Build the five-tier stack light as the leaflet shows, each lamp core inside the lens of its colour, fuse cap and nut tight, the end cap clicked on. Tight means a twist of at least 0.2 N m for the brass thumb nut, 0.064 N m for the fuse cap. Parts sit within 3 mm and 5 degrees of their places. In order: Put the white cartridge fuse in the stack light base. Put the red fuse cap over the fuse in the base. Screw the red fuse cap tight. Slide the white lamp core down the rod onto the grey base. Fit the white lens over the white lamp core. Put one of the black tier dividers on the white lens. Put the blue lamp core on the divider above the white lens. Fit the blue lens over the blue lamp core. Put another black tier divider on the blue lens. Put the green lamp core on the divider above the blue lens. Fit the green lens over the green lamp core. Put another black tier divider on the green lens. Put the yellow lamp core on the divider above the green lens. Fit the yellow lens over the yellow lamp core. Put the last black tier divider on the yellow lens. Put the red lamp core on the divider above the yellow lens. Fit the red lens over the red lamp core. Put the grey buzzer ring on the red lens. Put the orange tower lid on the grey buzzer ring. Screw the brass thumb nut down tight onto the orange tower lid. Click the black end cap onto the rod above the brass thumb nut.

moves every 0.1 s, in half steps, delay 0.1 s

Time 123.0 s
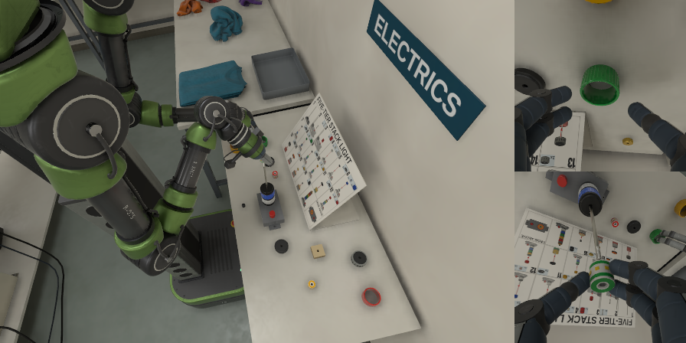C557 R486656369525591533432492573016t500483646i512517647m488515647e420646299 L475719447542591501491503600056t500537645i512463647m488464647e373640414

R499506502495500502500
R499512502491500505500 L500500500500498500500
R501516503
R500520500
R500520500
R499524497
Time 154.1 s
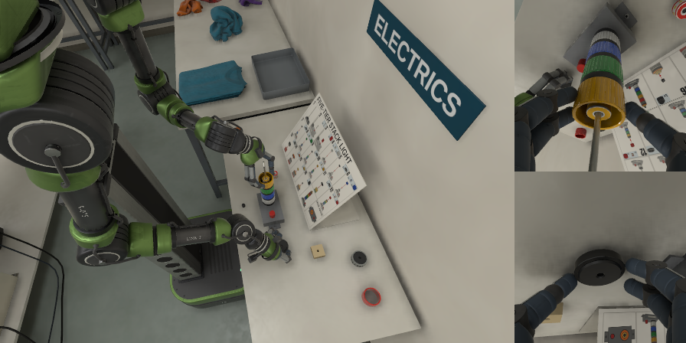C557 R497731326537587533445492583046t500469645i512533647m488530647e393640302 L485689370530591470564504577046t500532645i512469647m488469647e395645432

Ri500495500 L493482506t500509500i500491500m500491500
Rt500502500i500498500m500498500 L487478509i500493500
Rt500503499i500497499 L480472515
R498502499500500500500m500498499 L476470520
Ri500496500 L472474522
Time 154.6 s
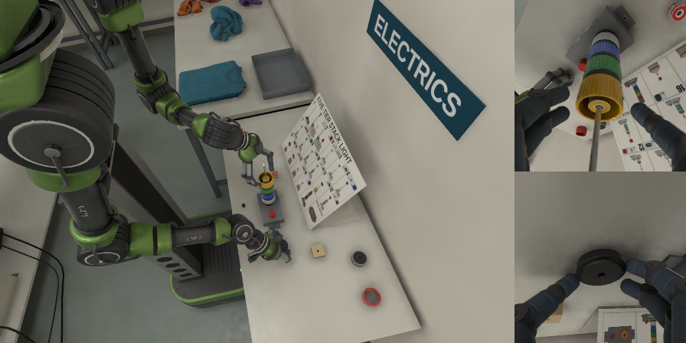C557 R497731326536587533444492583043t500470645i512533647m488527647e393640303 L483685372530591470564504577063t500541645i512461647m488461647e394645434

R498498499t500502500 L469484525i500499500
R499480502 L470504532
R500456504498498499500 L474526543
R502424519497498501500 L484546554
R502402534496498505500 L494560561498498499500
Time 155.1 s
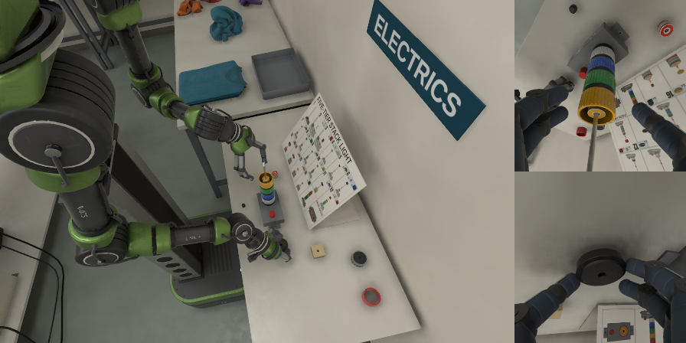C557 R497726327536587533444492583041t500471645i512533647m488526646e392639301 L477684379530591470564504577064t500541645i512460647m488460647e385642441

R506388549494498508500 L508568565498496499500
R507382556494496513500 L517572565496496498500
R510380560494496513500 L526574563496496498500
R512380560494496513500 L531576558496494498500
R512380560495496511500 L535576553496494498500
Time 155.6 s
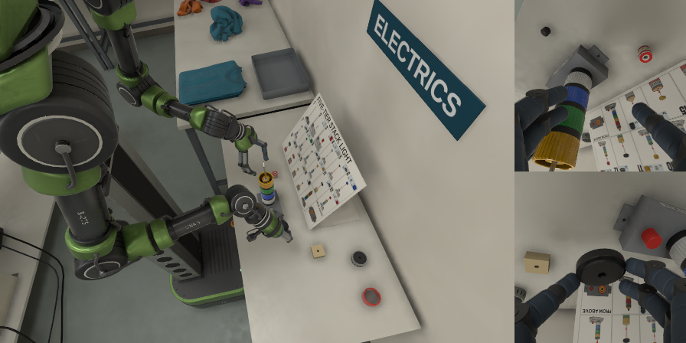C557 R498705336531590530443492582041t500471645i512533647m488526646e395639295 L479698392531590469563506578064t500541645i512460647m488460647e377640438

R510380560496496509500 L537576550496494498500
R508380559498496505500 L536572547496494498500
R507380558502494501500 L530566540
R504380559503494497500 L523554530498496499500
R498382558505496494500 L516544523
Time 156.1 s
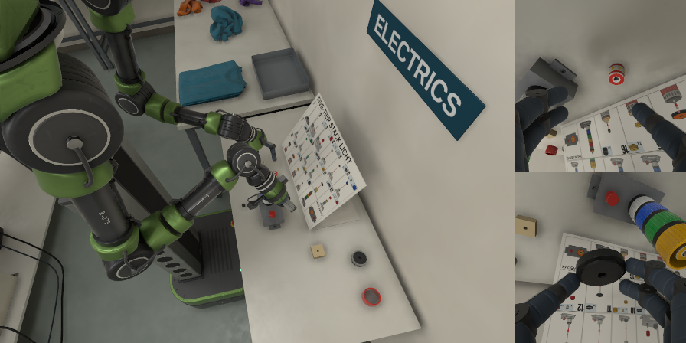C557 R500676350526592529441492580041t500471645i512533647m488526646e410644298 L488715403532589467560508580064t500541645i512460647m488460647e379642428

R488384560508496493500 L509526513
R474392561509496491500
R449424558509496491500
R429462555507498490500
R430498547505498494500
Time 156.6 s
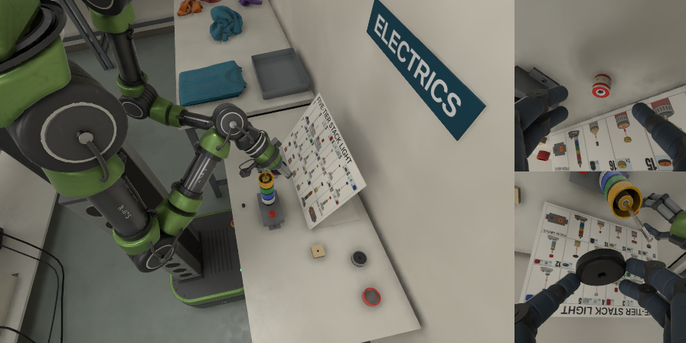C557 R495654363531589534438492578041t500471645i512533647m488526646e419646300 L489720405533589467559508580064t500541645i512460647m488460647e380643426

R448516538
R470518523
hold
hold
hold
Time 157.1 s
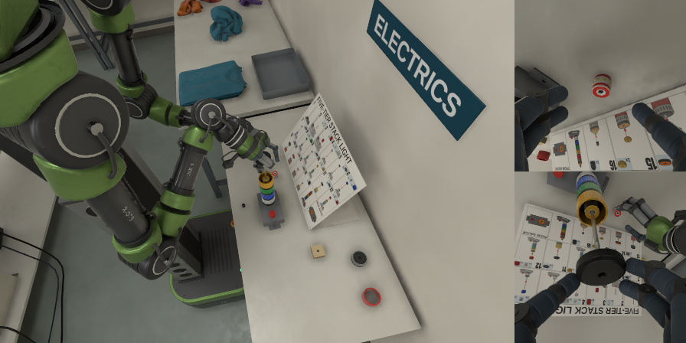C557 R486656370533588535438492578041t500471645i512533647m488526646e420645297 L489720405533589467559508580064t500541645i512460647m488460647e380643426

hold
R501506498502500501500 L503504497t500496500i500504500m500504500
R503512499503500503500 L506508496t500488500i500512500m500512500
R503516499 L510510493t500488500
R501516498 L508510493t500488500i500512500m500512500
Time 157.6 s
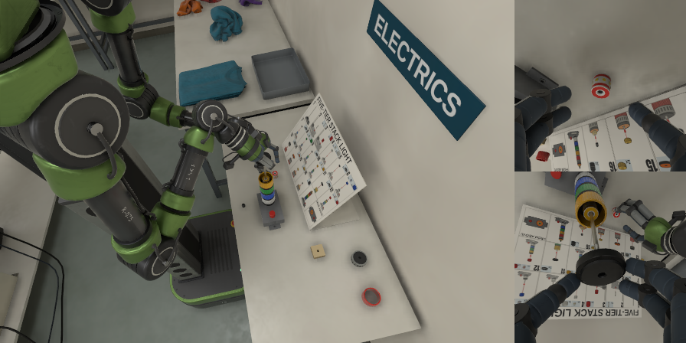C557 R487658370531588536438490578041t500471645i512533647m488526646e419645296 L490721405533589467559508580052t500535645i512466647m488466647e381643426

R498518499 L508512493t500498500i500501500m500502500
R498520499 L505512494t500497499i500503499m500504499
R497526501 L504514495t500499500i500501500m500501500
R498536499 L504514495t500496499i500504499m500504499
R498558499 L503514497t500497500i500503500
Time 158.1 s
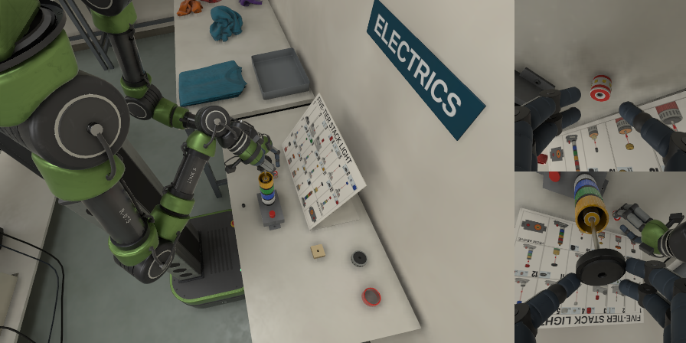C557 R487663370531588537438490578041t500471645i512533647m488526646e418645294 L492724403533589467559508580037t500527645i512473646m488474647e384644426

R498578499 L503516497t500500501i500501500m500501500
R498584499 L501516498t500498500i500501500m500502500
R498576499 L501516498t500499501i500502501
R498558499 L501516498t500498499i500501500
R498540499 L501516498t500497500i500502500m500502500
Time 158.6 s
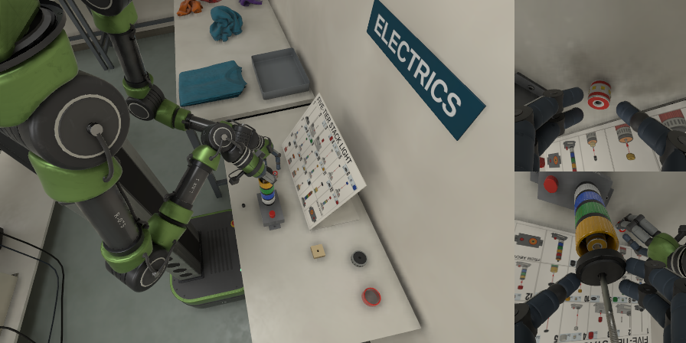C557 R487679370531588537438490578041t500471645i512533647m488526646e415643290 L492728403533589467559508580032t500525645i512476647m488476646e386644426

R498526499 L501516498t500498500i500501500m500501500
R498518499 L500514500t500497500i500502500m500502500
L500510500t500501500i500501500m500500501
hold
Lm500499500
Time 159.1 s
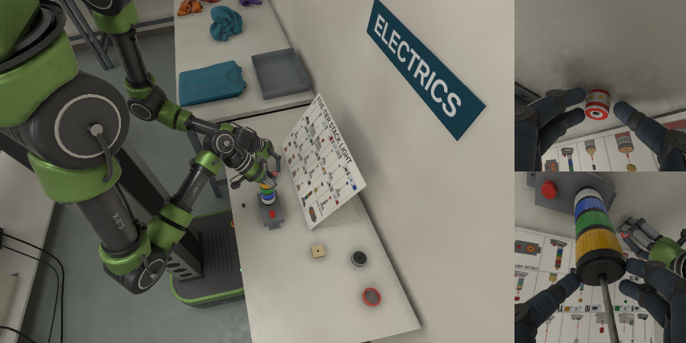C557 R487683370531588537438490578041t500471645i512533647m488526646e415643289 L493730403533589467559508580028t500523645i512477646m488478647e387645425

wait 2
Rt500501500i500498499 Lt500496500i500504500m500505500
Rt500501500i500499500
Rt500498500i500502500m500502500 Lt500496500i500504500
Rt500497500i500503500m500503500 Lt500496500i500504500m500505500
R500492500500498500500t500495500i500504500m500505500 Lt500496500i500504500m500505500
R496482498t500493500i500505500m500508500 Lt500496500i500504500m500505500
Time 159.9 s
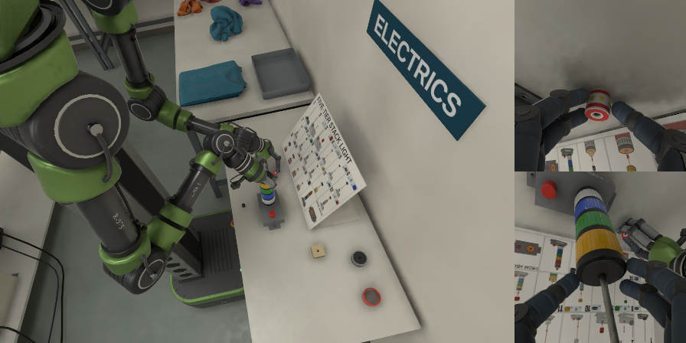C557 R487683370531588537438490578044t500470645i512534647m488527646e415643289 L493731403533589467559508580021t500520645i512481646m488482647e387645425

R485470489i500502500m500507501 Lt500501500i500505500m500501500
R469464477m500506501 L498498499t500498499i500501499m500502499
R460462466i500499500 L498486499t500495498i500503499m500504498
R461466456 L500472500i500502499
R479486435 L500450500t500496499i500502499m500502499
